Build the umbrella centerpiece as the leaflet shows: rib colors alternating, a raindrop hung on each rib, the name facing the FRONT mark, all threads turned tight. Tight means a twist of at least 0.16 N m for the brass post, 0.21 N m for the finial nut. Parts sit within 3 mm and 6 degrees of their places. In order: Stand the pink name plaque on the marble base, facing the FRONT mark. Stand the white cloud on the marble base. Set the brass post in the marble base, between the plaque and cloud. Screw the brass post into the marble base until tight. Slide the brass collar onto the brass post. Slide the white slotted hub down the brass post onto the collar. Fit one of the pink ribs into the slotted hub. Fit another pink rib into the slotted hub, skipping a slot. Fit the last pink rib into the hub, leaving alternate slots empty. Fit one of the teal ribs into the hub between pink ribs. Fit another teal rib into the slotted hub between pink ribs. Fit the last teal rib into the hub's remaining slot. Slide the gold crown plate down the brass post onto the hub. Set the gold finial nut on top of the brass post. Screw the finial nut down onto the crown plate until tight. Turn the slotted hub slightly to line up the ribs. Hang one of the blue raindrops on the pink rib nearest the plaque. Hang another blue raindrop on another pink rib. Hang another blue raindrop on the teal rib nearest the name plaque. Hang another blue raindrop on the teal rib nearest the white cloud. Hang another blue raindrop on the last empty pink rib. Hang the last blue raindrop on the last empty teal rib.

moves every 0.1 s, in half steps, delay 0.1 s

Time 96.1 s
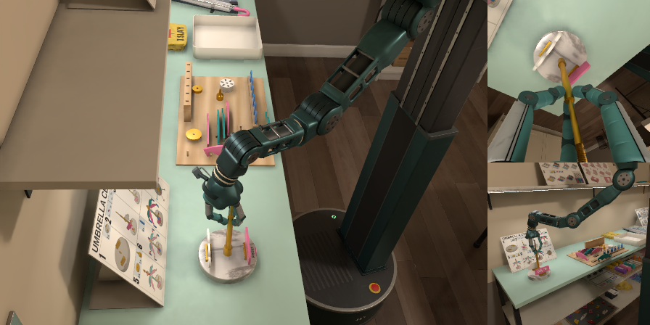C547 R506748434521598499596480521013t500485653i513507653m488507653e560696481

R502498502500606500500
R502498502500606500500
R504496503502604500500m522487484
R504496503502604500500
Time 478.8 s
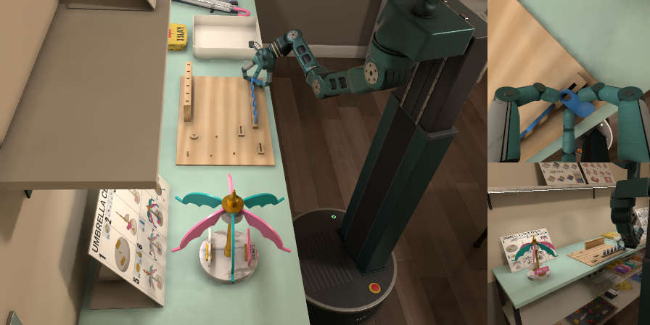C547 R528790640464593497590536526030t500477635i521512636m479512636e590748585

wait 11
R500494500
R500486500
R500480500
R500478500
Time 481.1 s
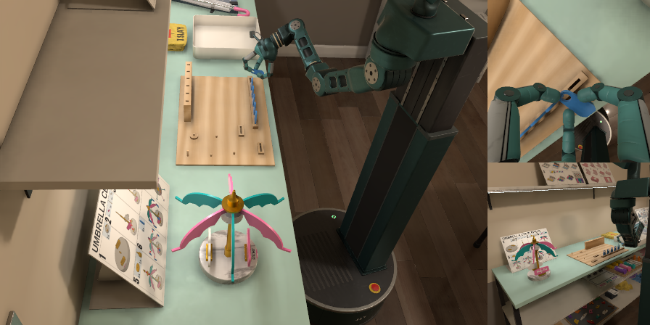C547 R528779640464593497590536526030t500477635i520512635m479512636e589747586

R500498498502500500500
R501492494509500504500
R503484484521498506500
R500470467541494509500
R493456448557490510500
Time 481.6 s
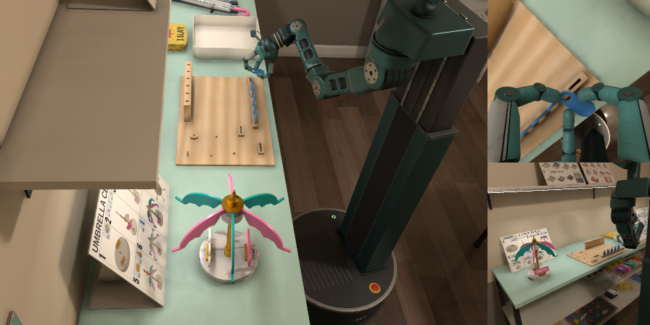C547 R528777639462592504589536529030t500477635i520512635m479512636e590750583

R478444427572482509500
R461440412581474502500
R446440401584468497500
R439444398582466494500
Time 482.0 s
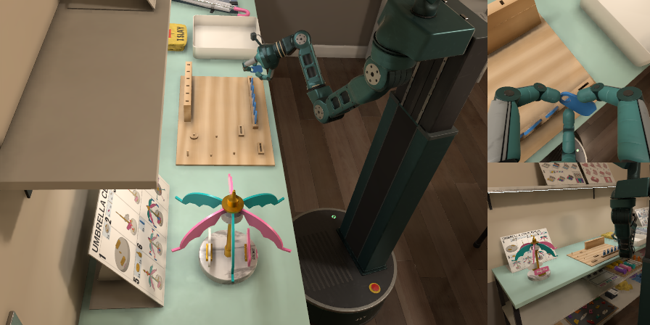C547 R524767626454579540582521553029t500477635i520511635m480512636e591763566

R438448393579464492500
R440452392577462491500
R443454388575460489500
R445456389573460489500
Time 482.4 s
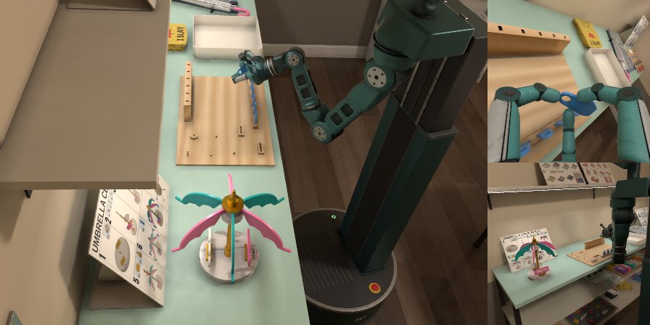C547 R511755606444551566566479572029t500477635i520511635m480512636e589769549

R449458385573460487500
R452462384573462487500
R458464383573462487500
R462462382573462487500
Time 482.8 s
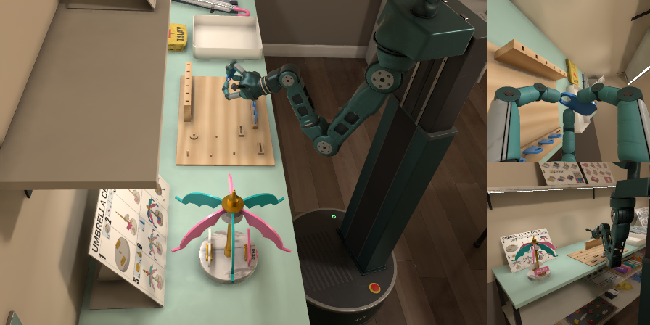C547 R500746582428521567542437565029t500477635i520511635m480512636e589772537

R469464379573462487500
R473464377573464487500
R479464376573466489500
R484464375575466489500
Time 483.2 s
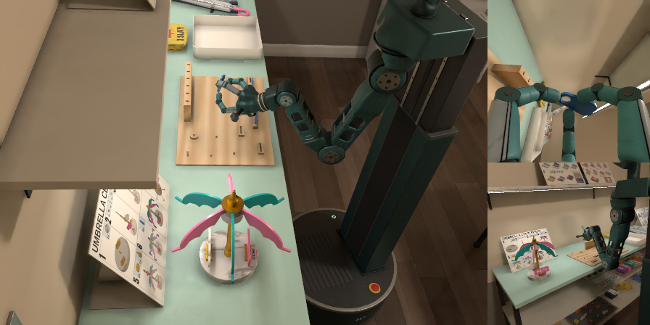C547 R493738557414497550522408532029t500477635i520511635m480512636e590772529

R489466376575468491500
R496464375575470491500
R504464375574472493500
R510464374574472493500
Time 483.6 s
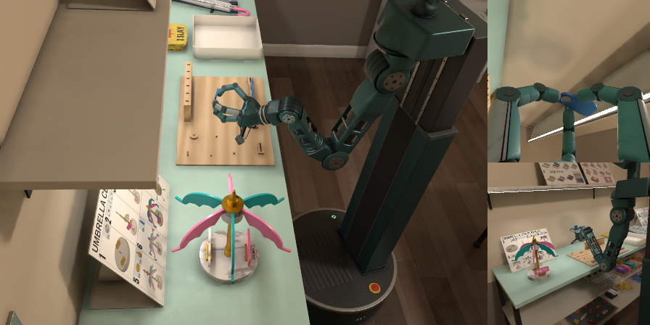C547 R491730531404484524513402484029t500477635i520511635m480512636e590772522

R516466375574476495500
R522466376572478496500
R528466377570480496500
R534466378570482496500
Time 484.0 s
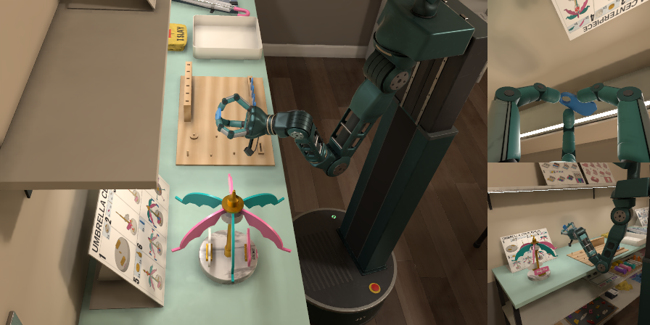C547 R494723504402482498515422439029t500477635i520511635m480512636e589771514

R540466379570484496500
R546468380568488496500
R553468383566490495500
R559468385566492495500
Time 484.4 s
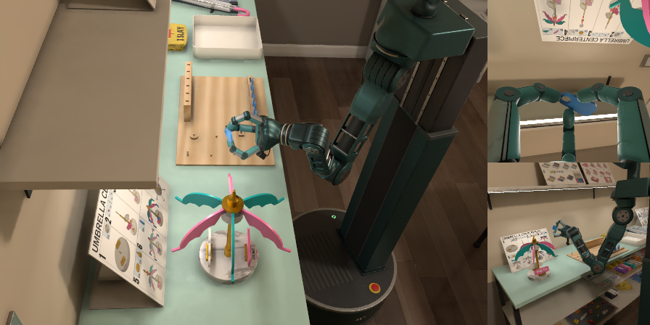C547 R502716479402492480521459411029t500477635i520511635m480512636e588768502

R565468386568496494500
R571470389570500494500
R576474390573504491500
R578476392577508489500
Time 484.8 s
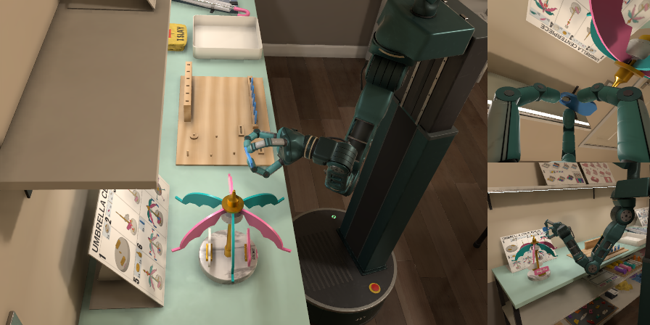C547 R515710456403507477523503403029t500477635i520511635m480512636e592761485

R581480399583512488500
R580484404587514491500
R574492414587518493500
R569498421588520495500
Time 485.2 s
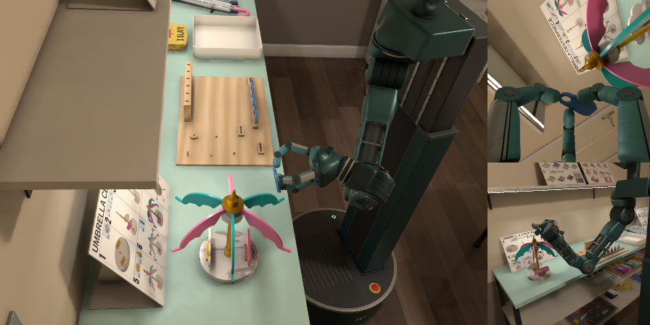C547 R532707435403524495518555419029t500477635i520511635m480512636e600751468

R562506428588522497500
R553514432587522501500
R542524436583520502500
R529534442577516503500
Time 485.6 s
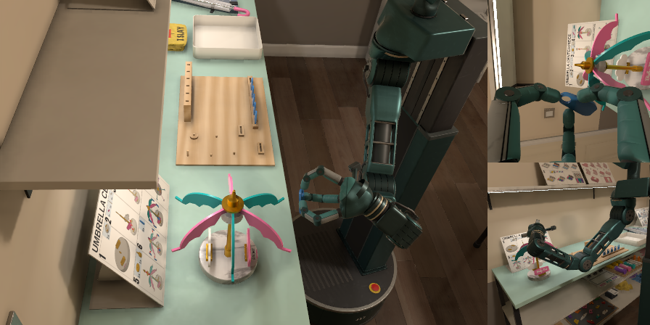C547 R545707420405519525509593464029t500477635i520511635m480512636e607742459

R512536455559510502500
R499534471540506501500
R494520487520502500500
hold
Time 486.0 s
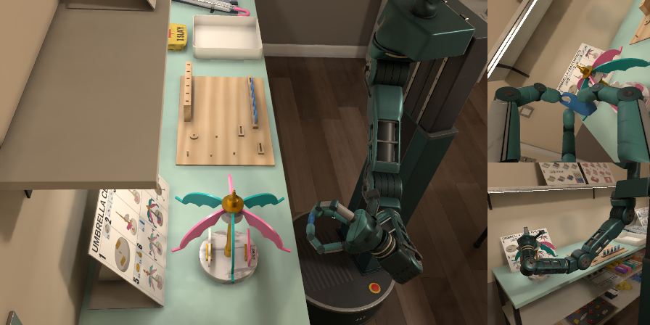C547 R549713411408503539506600506029t500477635i520511635m480512636e608737455

R498502500
hold
hold
hold
hold
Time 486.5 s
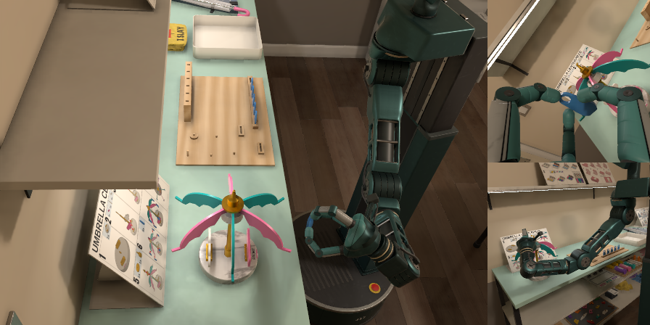C547 R549714410408502539506599509029t500477635i520511635m480512636e608737455

R498500502
hold
hold
R498500500
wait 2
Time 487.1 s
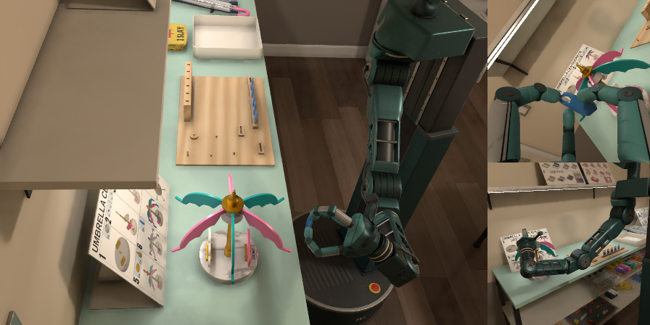C547 R548714410408502539506599509029t500477635i520511635m480512636e608737455

hold
R500502500
R500510500e500512500
R500522500e500526500
R500536500e500540500
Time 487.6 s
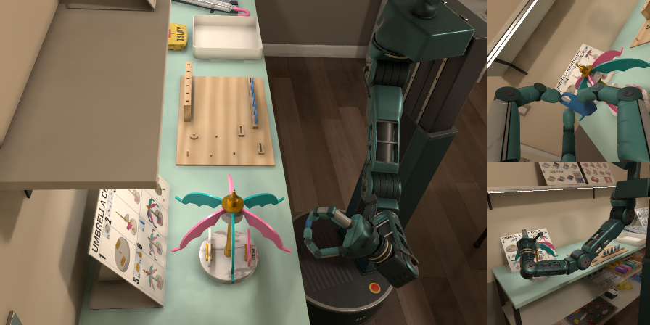C547 R548715411408502539506599509029t500477635i520511635m480512636e608738455

R500548500e500546502
R500558500e500550502
R500556500e500550502
R500552500e500548500
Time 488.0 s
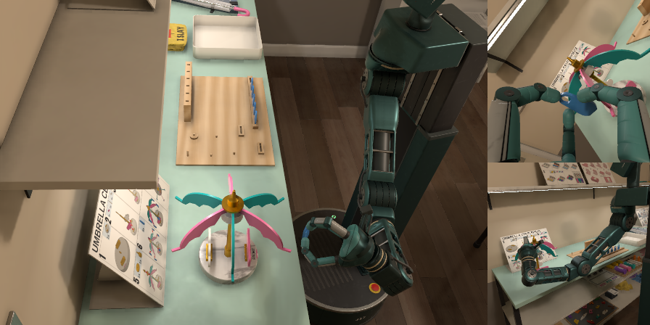C547 R548726410408502539506599509029t500477635i520511635m480512636e608747455

R500546500e500548500
R500548500e500548500
R500550500e500548500
R500548500e500548500
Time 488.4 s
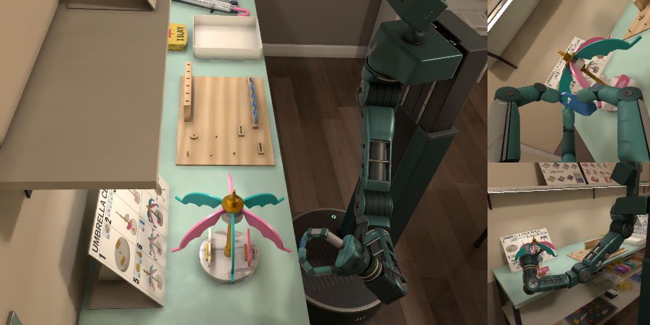C547 R548736410408502539506599509029t500477635i520511635m480512636e608756455

R500546502e500548500
R500542502e500546500
R500544500e500544500
R500544500e500544500
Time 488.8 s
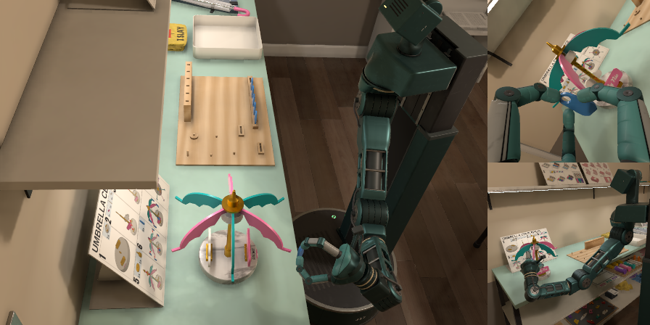C547 R548745411408502539506599509029t500477635i520511635m480512636e608766456

R500540500e500544500
R500530500e500542500
R500516500e500526500
hold
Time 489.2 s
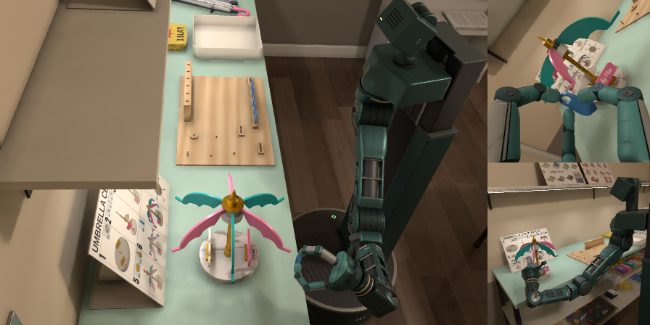C547 R548753410408502539506599509029t500477635i520511635m480512636e608775455

hold
hold
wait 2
R493502507
R488500512
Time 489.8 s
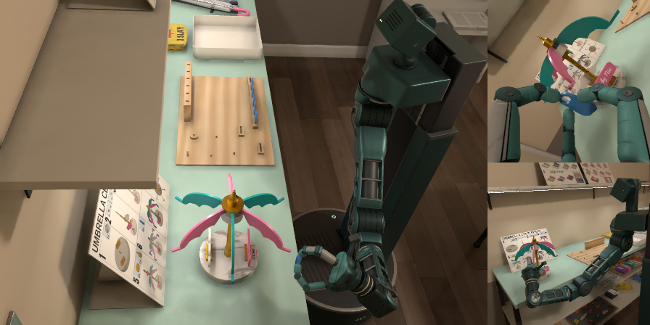C547 R548753410408502539506599509029t500477635i520511635m480512636e608776455

R490500510
hold
hold
hold
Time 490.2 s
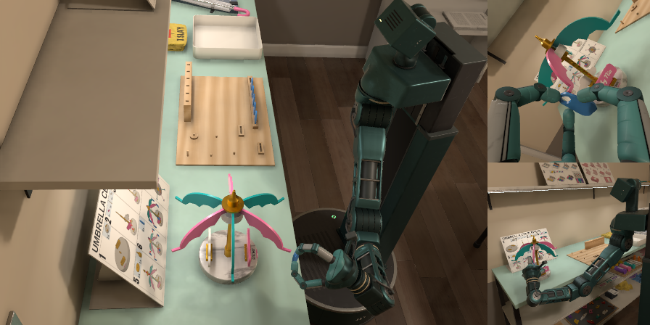C547 R547753412408502539506599509029t500477635i520511635m480512636e607778457

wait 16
R495500503492496499500
R491502505486492500500
R489502506484490501500
R489502506484490501500
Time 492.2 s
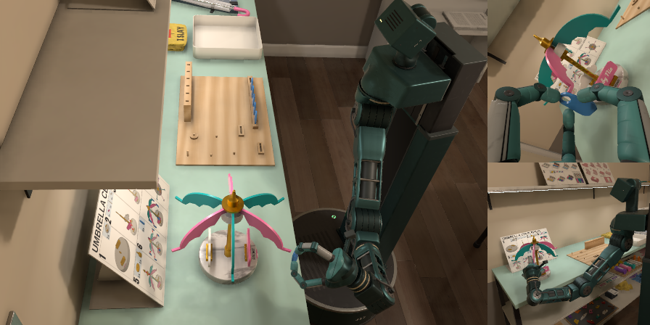C547 R546753412407504536506600504029t500477635i520511635m480512636e607779457

R491500506
R491502506496496501500
R487504506
R484504507
